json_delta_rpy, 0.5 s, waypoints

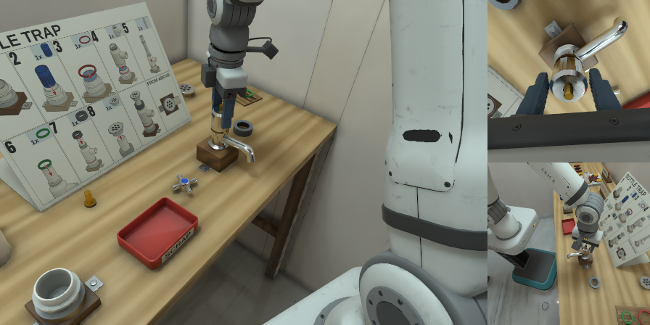R 556 -53 944, 0 0 -100, -99 17 0, 48. Camera 51 268 1332, 59 -47 -65, -53 -84 12

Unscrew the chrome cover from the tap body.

{"arm": {"position": {"x": 0.2, "y": 0.0, "z": 0.6}, "grip": 0.27}}
